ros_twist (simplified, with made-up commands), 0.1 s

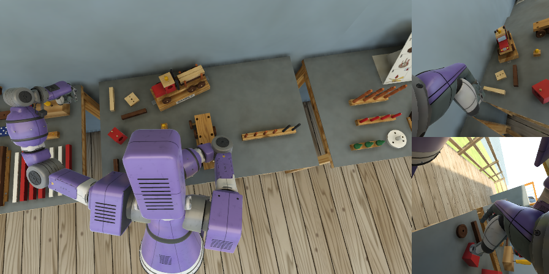R 142 208 107, 30 40 -87, -73 68 7, 42, tips 15 8 124, 15 86 126, 6 43 74, -10 41 66. L 444 520 237, 0 0 -100, -88 48 0, 0, tips 21 -44 80, 17 -48 125, 6 -44 75, -10 -40 66. Base. Camera 127 -119 1181, 24 4 -97, 15 -99 0

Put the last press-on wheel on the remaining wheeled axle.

right_twist: {linear: {x: -0.058, y: 0.056, z: -0.140}, angular: {x: 0.07, y: -0.28, z: 0.31}}
right_gripper: {position: 0.042}
right_thumb: {thumb_x: 0.000, thumb_y: 0.000, thumb_z: 0.000}
right_index: {index_x: 0.000, index_y: 0.000, index_z: 0.000}
right_middle: {middle_x: 0.000, middle_y: 0.000, middle_z: 0.000}
right_ring: {ring_x: 0.000, ring_y: 0.000, ring_z: 0.000}
left_twist: {linear: {x: 0.000, y: 0.000, z: 0.000}, angular: {x: 0.00, y: 0.00, z: 0.00}}
left_gripper: {position: 0.000}
left_thumb: {thumb_x: 0.000, thumb_y: 0.000, thumb_z: 0.000}
left_index: {index_x: 0.000, index_y: 0.000, index_z: 0.000}
left_middle: {middle_x: 0.000, middle_y: 0.000, middle_z: 0.000}
left_ring: {ring_x: 0.000, ring_y: 0.000, ring_z: 0.000}
cmd_vel: {linear: {x: 0.000, y: 0.000}, angular: {z: 0.00}}
